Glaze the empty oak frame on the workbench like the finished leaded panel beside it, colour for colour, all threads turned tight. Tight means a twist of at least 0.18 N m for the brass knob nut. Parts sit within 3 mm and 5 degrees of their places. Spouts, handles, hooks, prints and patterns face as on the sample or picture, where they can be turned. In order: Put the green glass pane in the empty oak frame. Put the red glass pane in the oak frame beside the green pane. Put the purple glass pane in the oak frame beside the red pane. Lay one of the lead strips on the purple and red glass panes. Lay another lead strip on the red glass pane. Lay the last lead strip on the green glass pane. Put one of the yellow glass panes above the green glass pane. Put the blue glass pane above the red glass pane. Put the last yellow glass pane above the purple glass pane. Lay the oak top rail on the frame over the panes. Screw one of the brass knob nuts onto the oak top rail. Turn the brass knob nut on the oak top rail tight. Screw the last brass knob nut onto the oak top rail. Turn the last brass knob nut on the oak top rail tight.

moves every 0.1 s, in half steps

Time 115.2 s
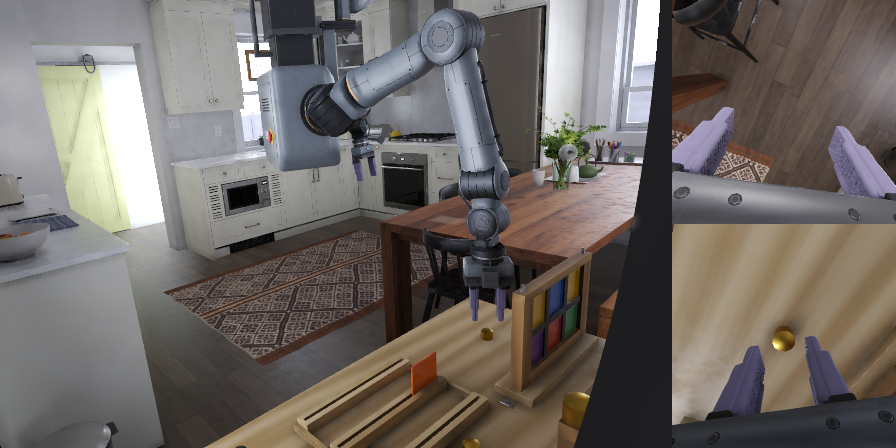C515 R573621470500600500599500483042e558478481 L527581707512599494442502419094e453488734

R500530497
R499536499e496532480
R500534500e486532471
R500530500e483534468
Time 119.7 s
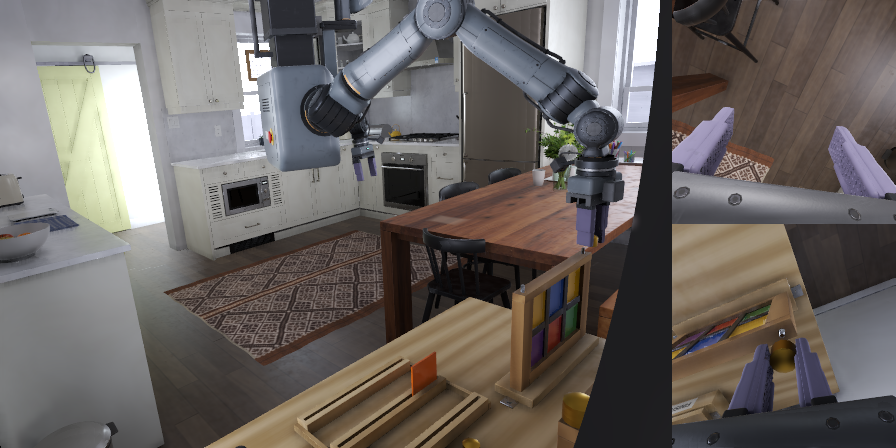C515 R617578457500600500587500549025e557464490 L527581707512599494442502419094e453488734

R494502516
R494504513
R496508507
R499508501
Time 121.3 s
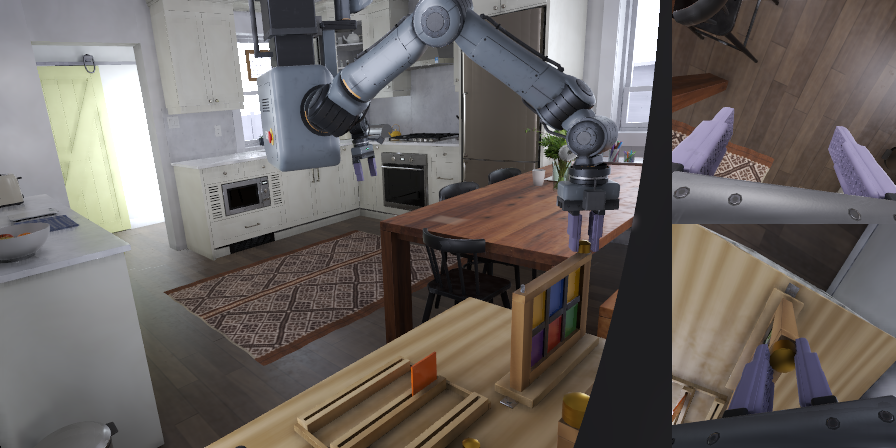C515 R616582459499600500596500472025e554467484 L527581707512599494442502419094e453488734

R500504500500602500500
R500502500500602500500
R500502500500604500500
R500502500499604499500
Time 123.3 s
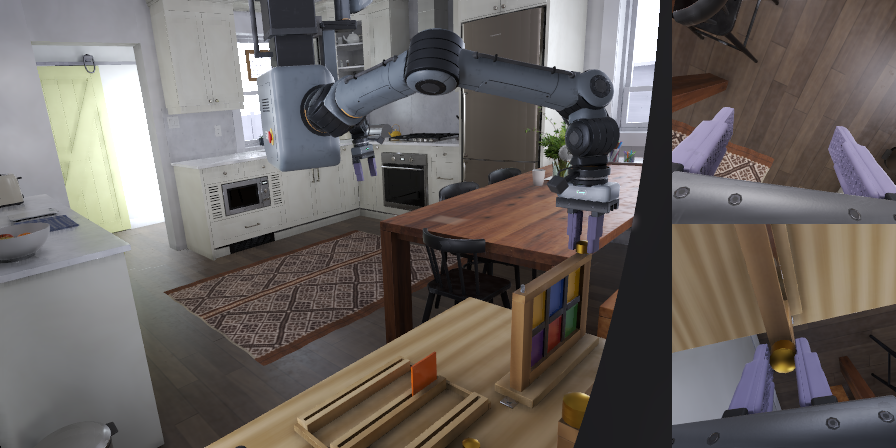C515 R616582460500600500447500584025e546489466 L527581707512599494442502419094e453488734

R501504501500602500500
R500504500500602500500e499504499
R500504500500604500500e503496503
R500504500500602500500
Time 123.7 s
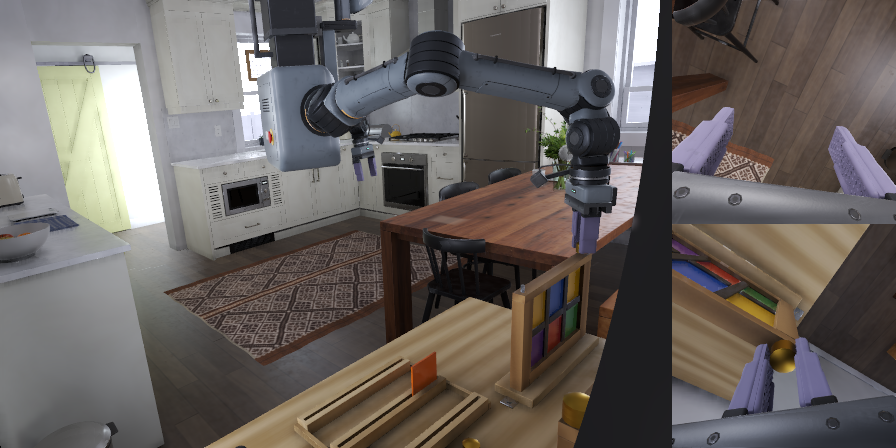C515 R616582460500600500521500598025e546490465 L527581707512599494442502419094e452488734

R500502500500594500500e500498500
R500502500500560500500
hold
hold
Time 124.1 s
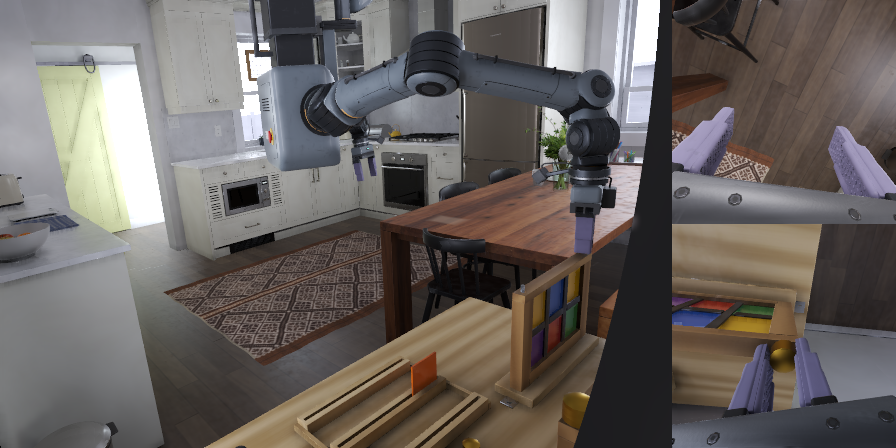C515 R616582459500600500554500584025e546490465 L527581707512599494442502419094e453488734

hold
R501504501500500500510
hold
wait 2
R500500500
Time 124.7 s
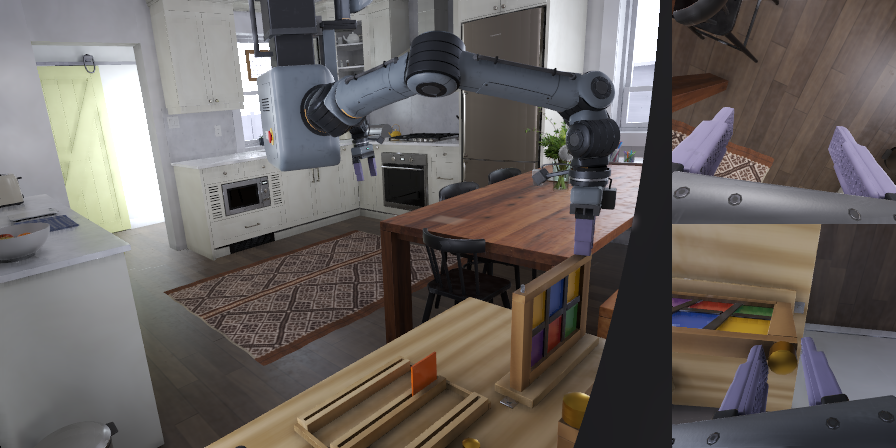C515 R616583460500600500554500584035e546490466 L527581708512599494442502419094e453488734

hold
R500500500500476500500
R500500500500432500500
R500498500500404500500
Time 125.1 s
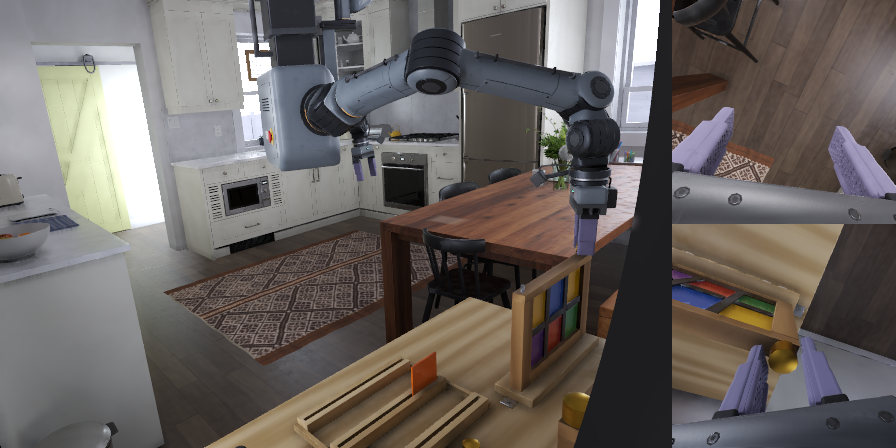C515 R616583460500600500524500597035e546489466 L527581707512599494442502419094e453488734

R500498500500396500500
R500500500500394500500
R499500501500394500500
R500500500500394500500
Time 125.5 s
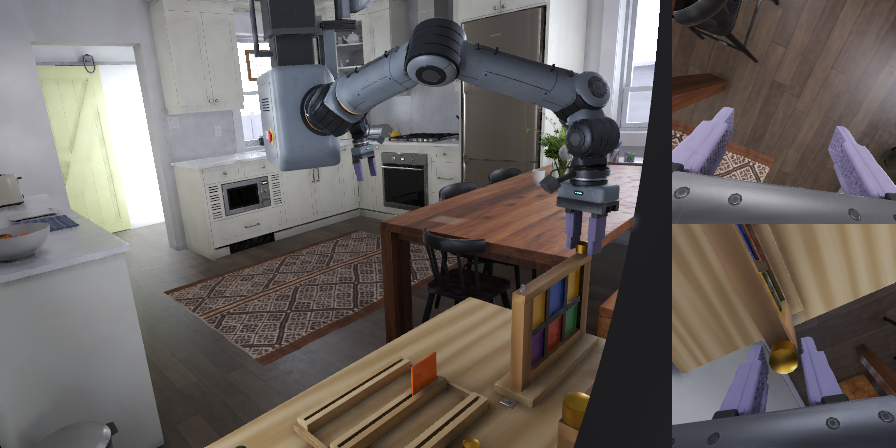C515 R616582460500600500447500585035e547485468 L527581707512599494442502419094e453488734

R500500500500394500500
R500500500500394500500
R500500500501394499500
R500500500500394500500
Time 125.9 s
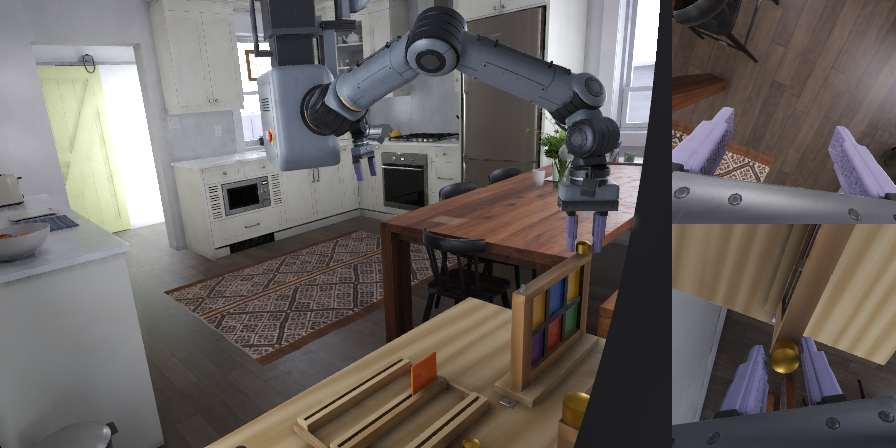C515 R616583460500600500402500520035e548480470 L527581707512599494442502419094e453488734

R499500499500394500500
R500498500500394500500e510470525
R500498500500394500500
R500500500500394500500
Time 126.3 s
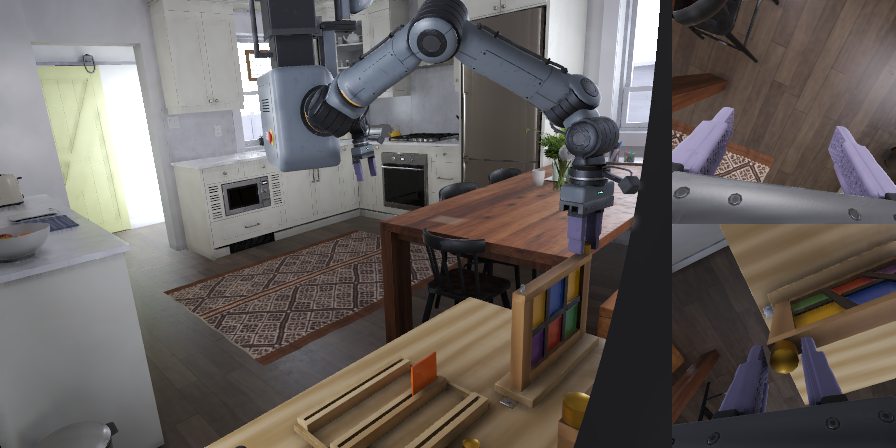C515 R616582460500600500418500443035e550474475 L527581707512599494442502419094e452488734

R500500500500396500500
R500500500500394500500
R500500500501394499500
R500500500500394500500
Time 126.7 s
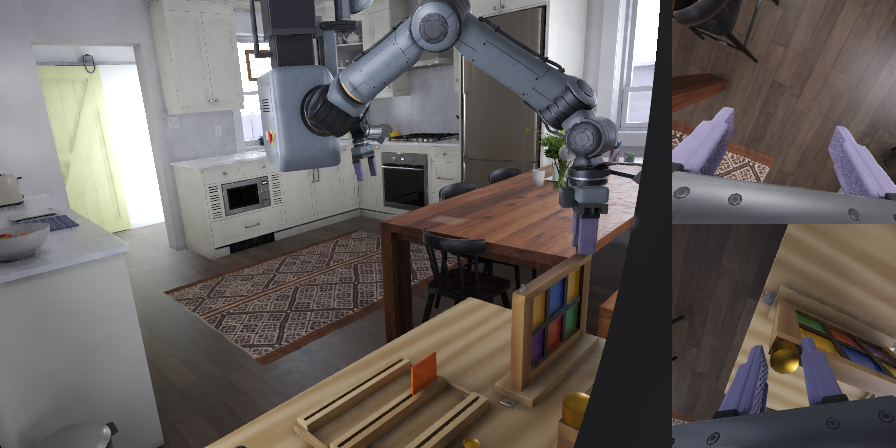C515 R616582460500600500484500401035e553469481 L527581707512599494442502419094e452488734

R500500500500396500500
R500500500500396500500
R500500500500394500500
R500500500500394500500e512492519
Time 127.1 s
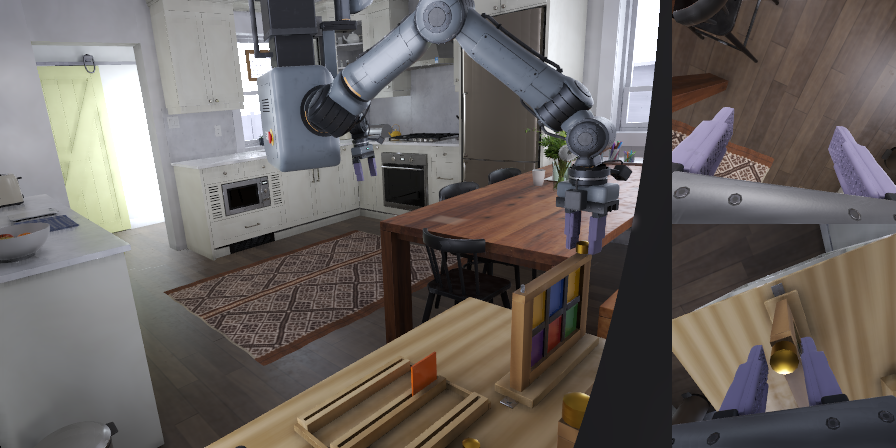C515 R616582460500600500560500420035e556466488 L527581707512599494442502419094e452488734

R500500500500394500500e505498507
R501500499500396500500e501500501
R500500500501394501500e500500500
R500498500501418501500
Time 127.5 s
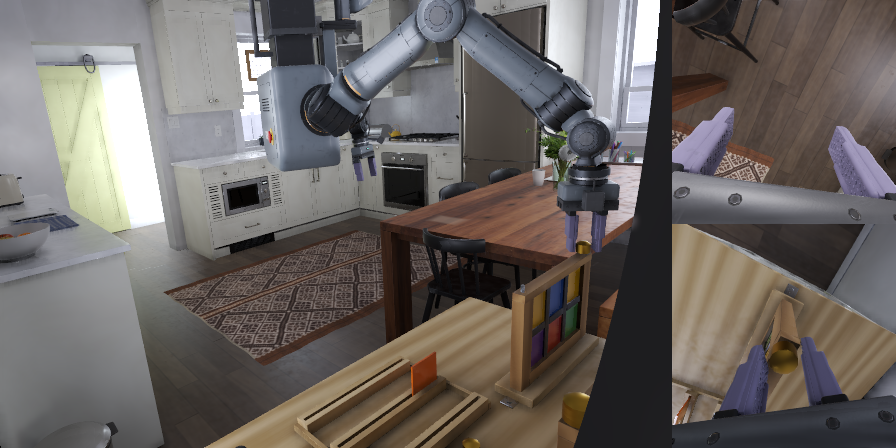C515 R616582460500600500599500486035e557466489 L527581707512599494442502419094e453488734

R500500500500462500500
hold
R500500500500500500500
hold
R500500500500500500477
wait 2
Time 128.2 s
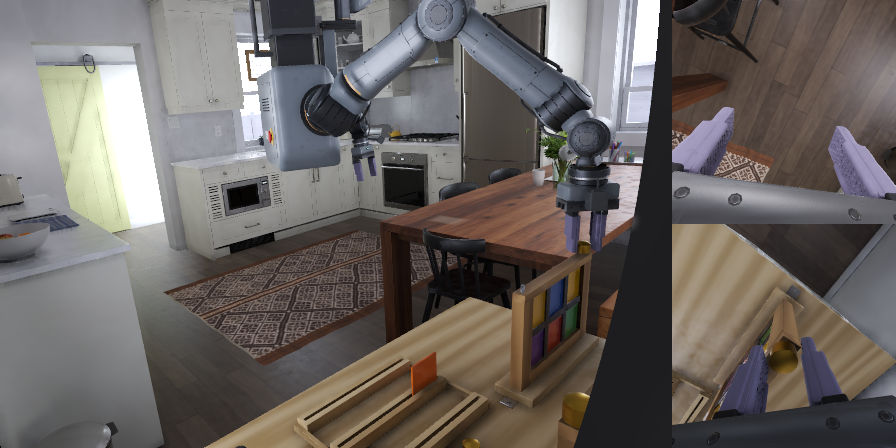C515 R616582460500600500600500495035e557465490 L527581707512599494442502419094e453488734

hold
hold
hold
hold
hold
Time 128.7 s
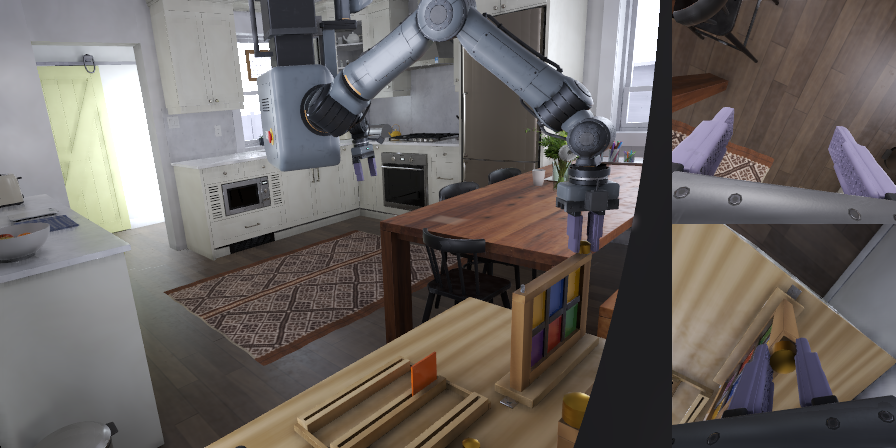C515 R616582460500600500600500495025e557465490 L527581707512599494442502419094e453488734

R500500500500524500500
R500500500500566500500
R500500500500596500500
R500500500500606500500
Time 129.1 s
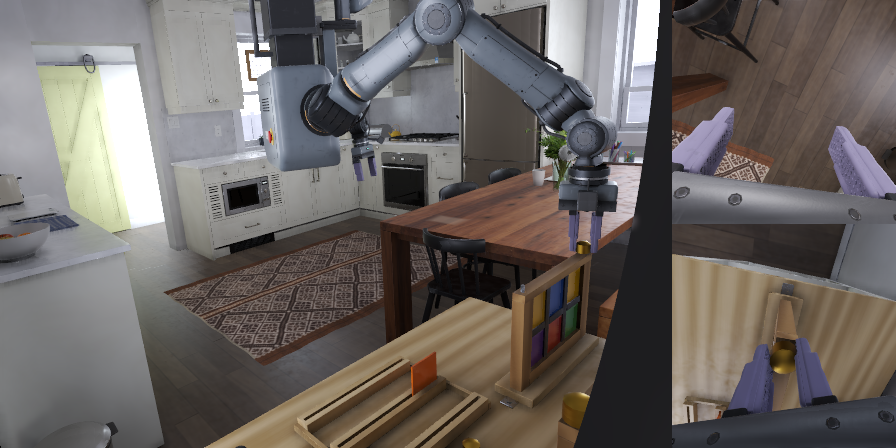C515 R616582460500600500583500445025e555467486 L527581708512599494442502419094e453488734

R500500500500606500500
R500500500500604500500
R500500500500606500500
R500500500500606500500
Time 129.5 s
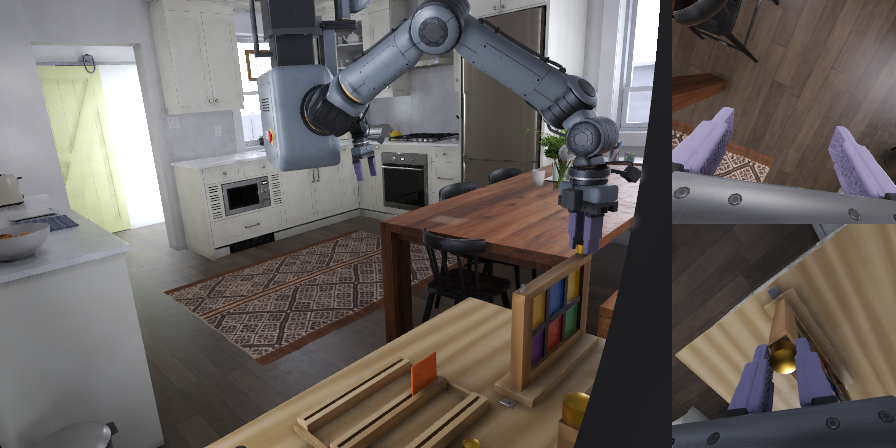C515 R616582460500600500518500402025e552470479 L527581708512599494442502419094e453488734

R500500500500606500500
R500500500500604500500
R500500500500604500500
R500500500500606500500
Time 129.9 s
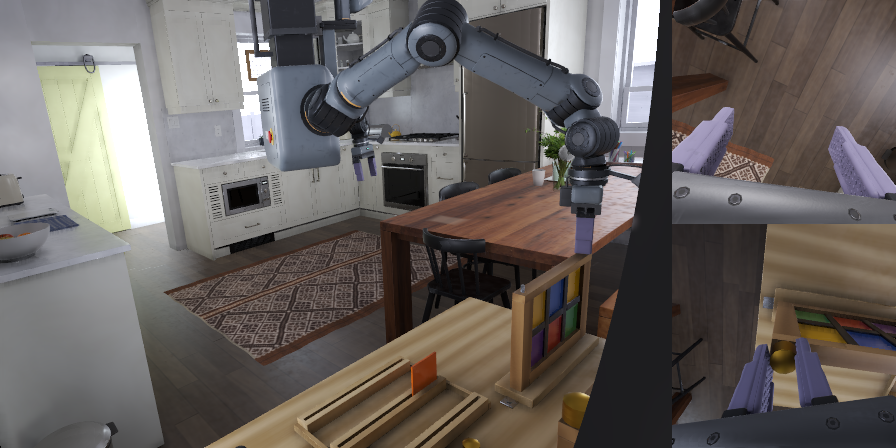C515 R616582460500600500442500419025e549476474 L527581708512599494442502419094e453488734

R500500500500606500500
R500500500500606500500
R500500500500606500500
R500500500500606500500
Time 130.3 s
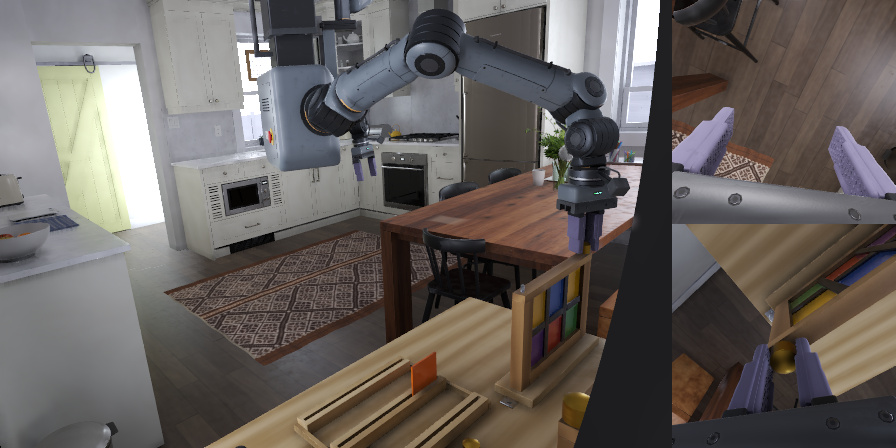C515 R616582459500600500401500486025e547481469 L527581707512599494442502419094e453488734

R501500501500606500500
R501500501500604500500
R501500501500604500500
R500500500500606500500
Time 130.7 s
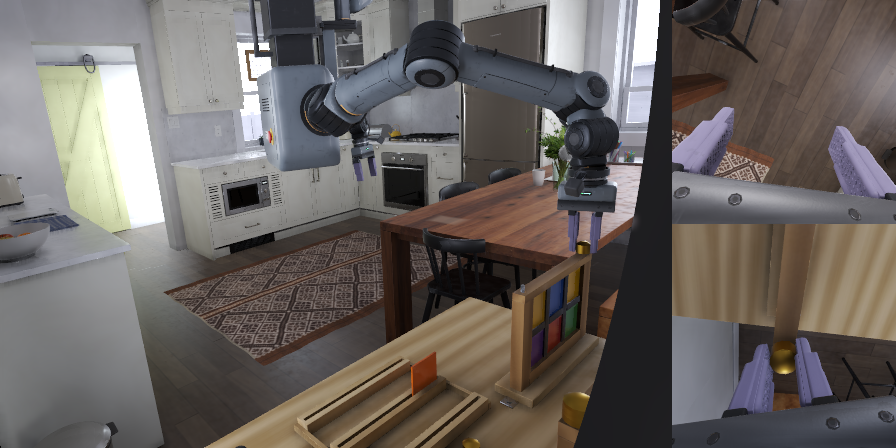C515 R616582459500600500421500561025e546486467 L527581707512599494442502419094e453488734

R501500501500606500500
R501500501500606500500
R501500501500606500500
R501500501500606500500
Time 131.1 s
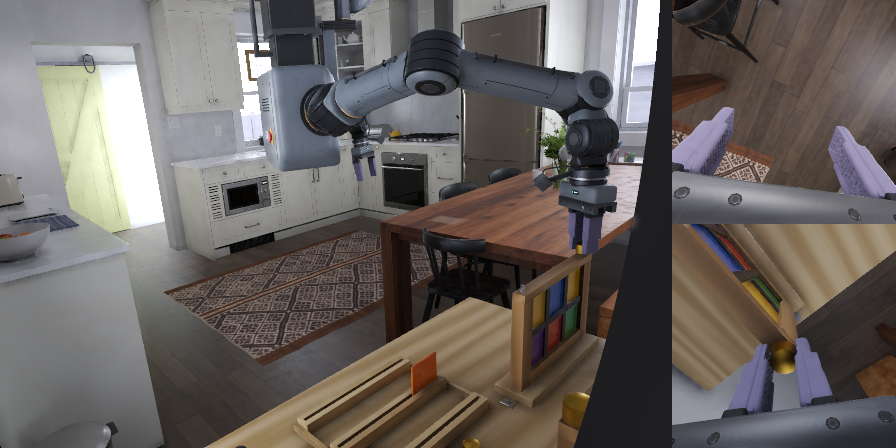C515 R616582460500600500489500599025e546490465 L527581707512599494442502419094e453488734

R501500501500606500500
R501500501500606500500e501500501
R500500500500582500500
R500500500500540500500e499494501
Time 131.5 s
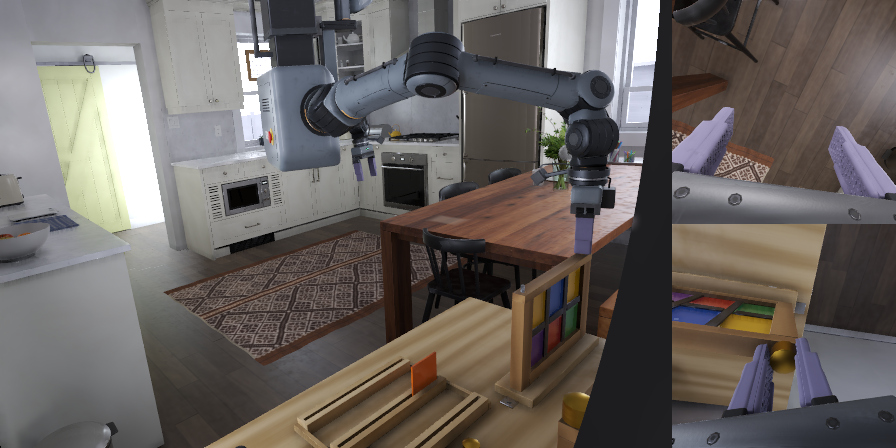C515 R616582460500600500553500585025e546491465 L527581708512599494442502419094e453488734

hold
hold
hold
R503500500500500500510
R501500499500500500509
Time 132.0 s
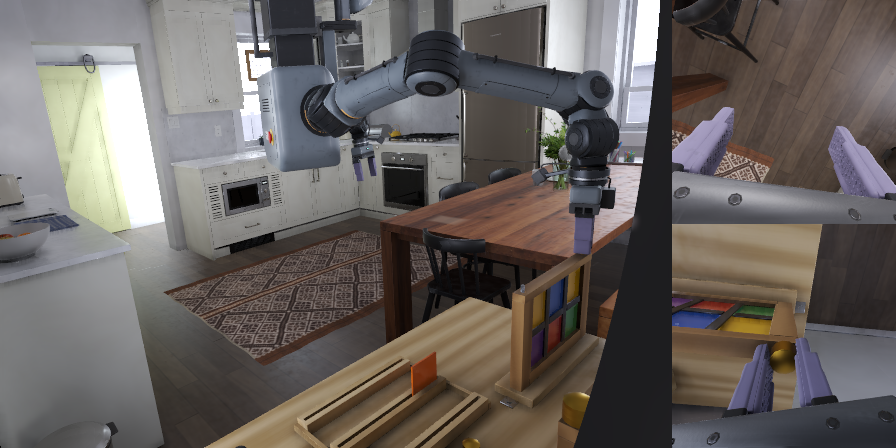C515 R616582460500600500555500584025e546490466 L527581707512599494442502419094e452488734

hold
hold
hold
R500500500
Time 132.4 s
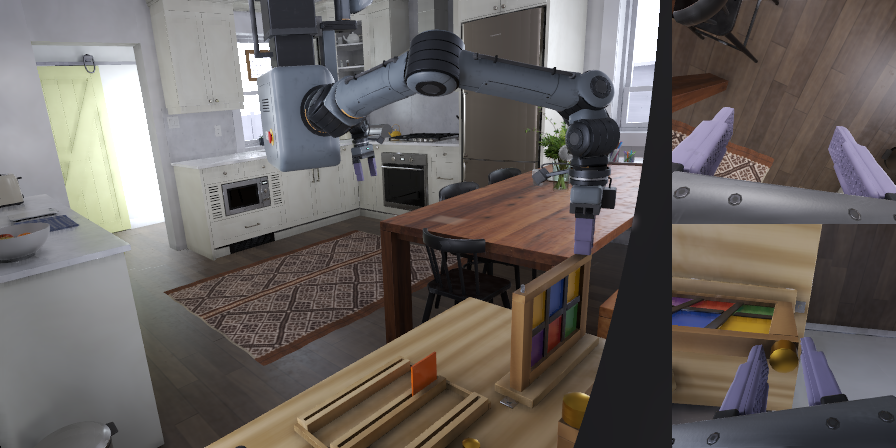C515 R616582459500600500555500584034e546490466 L527581707512599494442502419094e452488734

R499500501500476500500
R500500500500432500500
R501500501500402500500
R501500501500396500500
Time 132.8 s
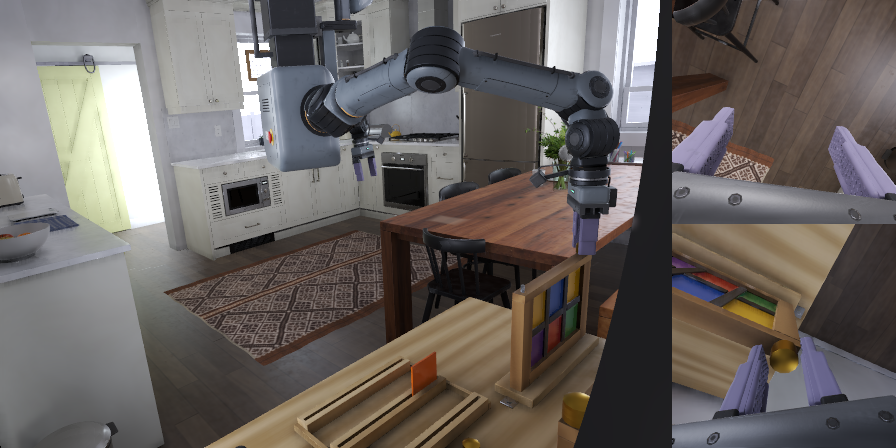C515 R616583460500600500514500599034e546488466 L527581707512599494442502419094e452488734

R500500500500394500500
R499500499501394501500
R500498500500394500500
R500500500500394500500
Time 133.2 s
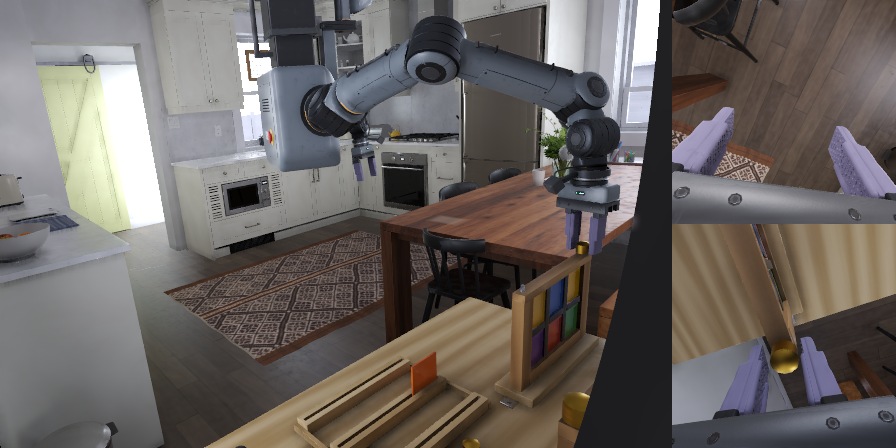C515 R616582460500600500438500579034e547484468 L527581707512599494442502419094e452488734

R499500501500394500500
R500500500500394500500
R500500500500394500500
R500500500500394500500
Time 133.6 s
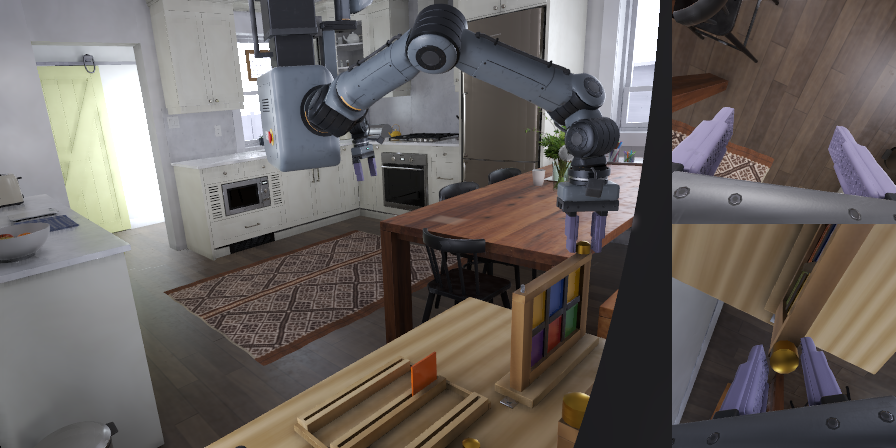C515 R616583460500600500400500510034e548478472 L527581707512599494442502419094e452488734

R500500500500396500500
R500500500500396500500
R500500500500394500500
R500498500500394500500
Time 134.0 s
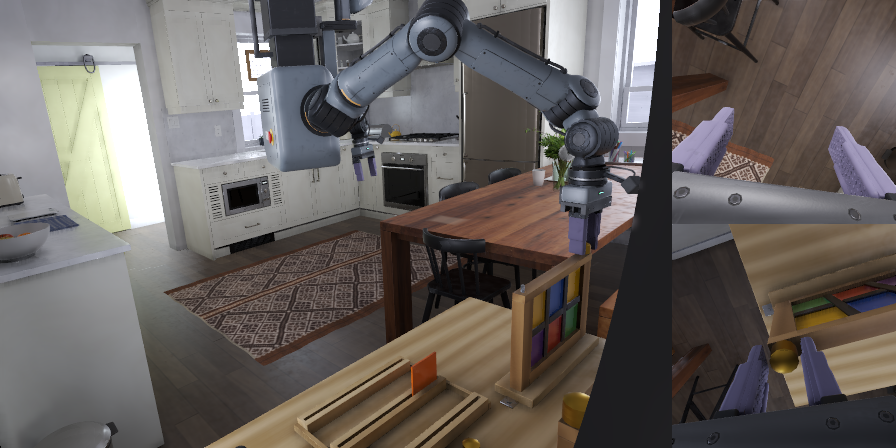C515 R616583460500600500424500435034e551473476 L527581707512599494442502419094e452488734

R500498500500394500500
R500500500501394501500
R500500500501396501500
R501500499501396499500
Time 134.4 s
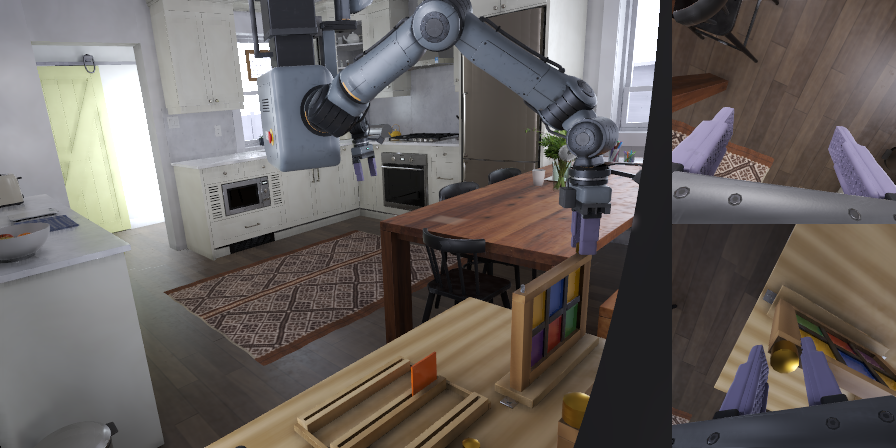C515 R616582460499600500494500400034e554469483 L527581707512599494442502419094e452488734

R500500500501394499500
R500500500500394500500
R500500500500394500500e514492523
R500500500500394500500e506496511
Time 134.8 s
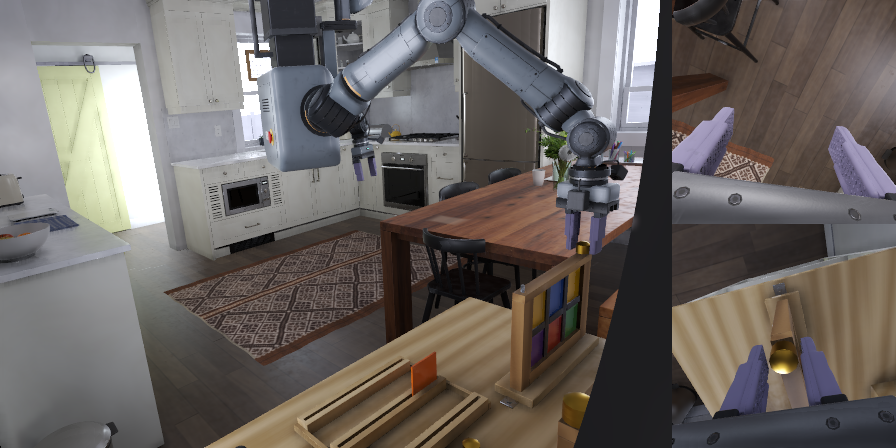C515 R616582460500600500568500427034e557466488 L527581708512599494442502419094e452488734

R500500500500394500500e501498501
R500500500500396500500e500500497
R500500500500418500500
R500500500500460500500
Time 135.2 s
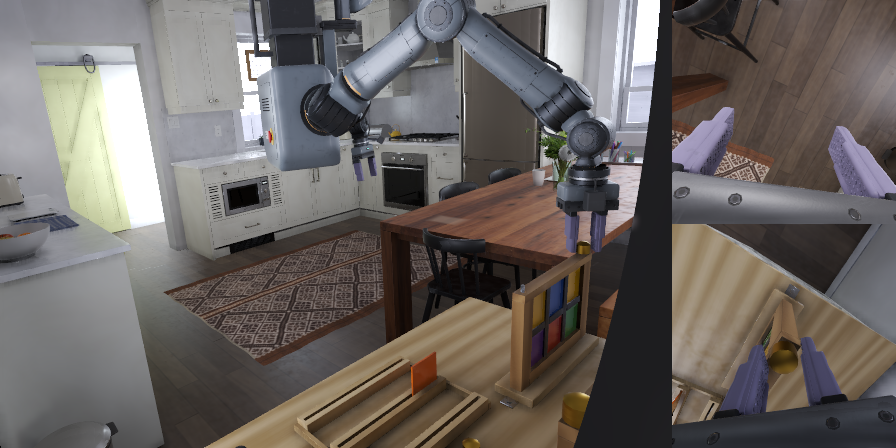C515 R616582460500600500600500491034e557465489 L527581707512599494442502419094e453487734

R500500500
hold
hold
R500500500500500500478
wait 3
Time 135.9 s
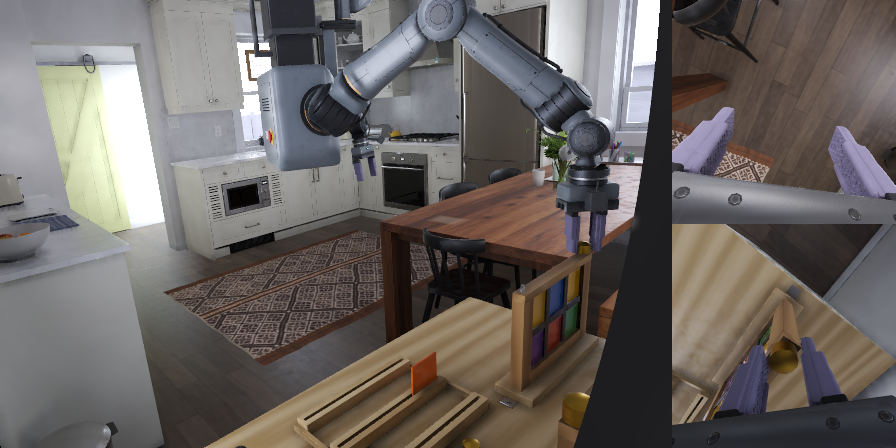C515 R616582460500600500600500496034e557465490 L527581707512599494442502419094e453488734

hold
hold
R500500500500524500500
R500500500500568500500
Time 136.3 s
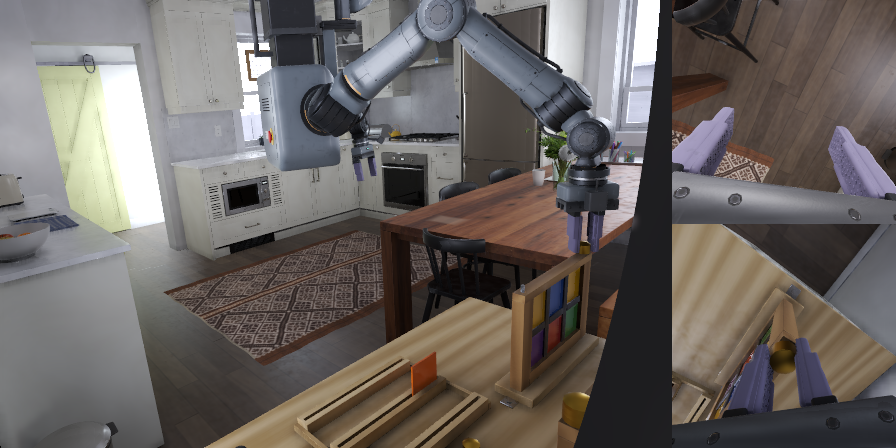C515 R616582460500600500599500488025e557465489 L527581707512599494442502419094e453488734

R500500500500596500500
R500500500500604500500
R500500500500606500500
R500500500500606500500
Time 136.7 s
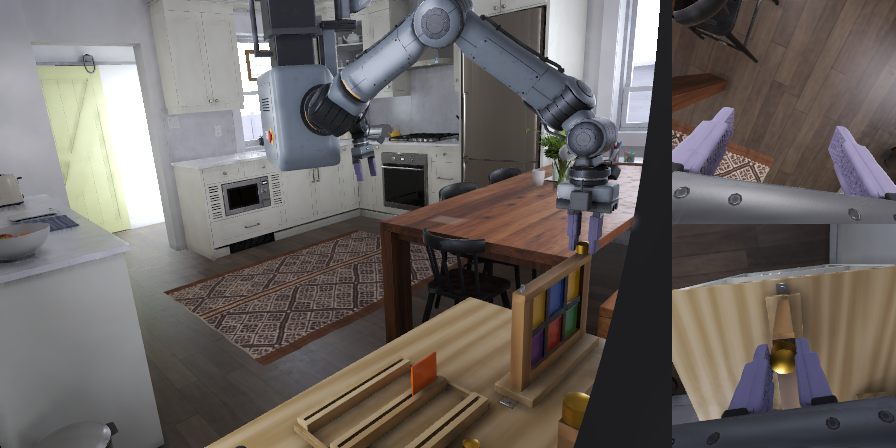C515 R616582460500600500564500423025e554468483 L527581708512599494442502419094e453488734

R500500500500606500500
R500500500500606500500
R500500500500606500500
R500500500499606499500
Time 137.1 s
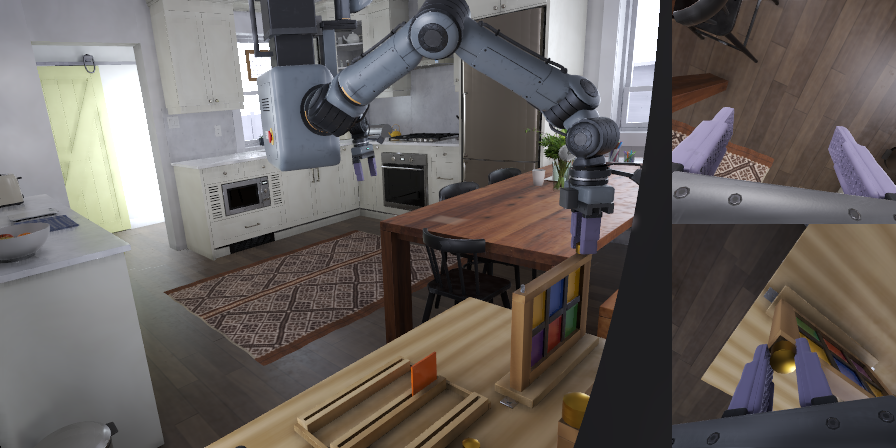C515 R616583460499600500488500401025e551473476 L527581707512599494442502419094e453488734

R500500500499606499500
R500500500500604500500
R500500500500604500500
R500500500500606500500
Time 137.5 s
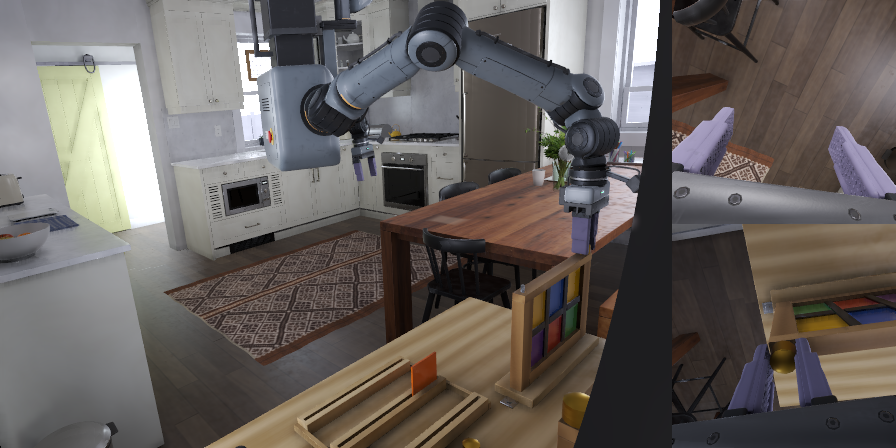C515 R616583459500600500420500439025e548479471 L527581707512599494442502419094e453488734

R500500500500606500500
R500500500500606500500
R500500500500606500500
R501500501500606500500
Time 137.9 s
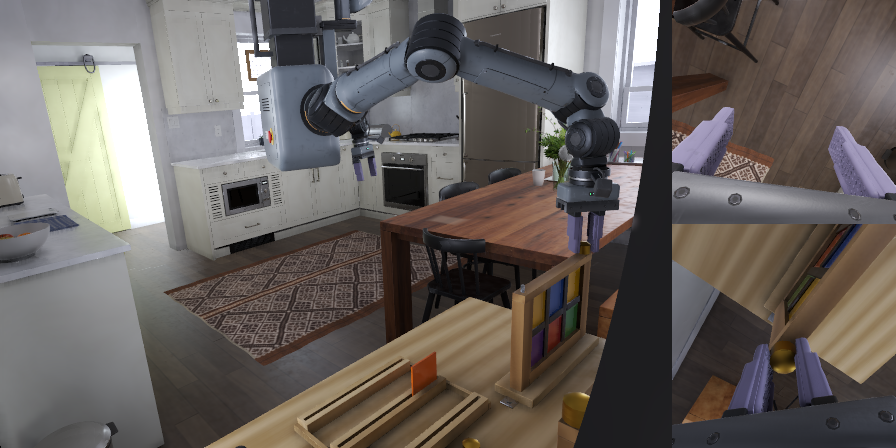C515 R616583459500600500401500515025e547484468 L527581708512599494442502419094e453488734

R501500501500606500500
R501500501500606500500
R501500501500606500500
R501500501500606500500
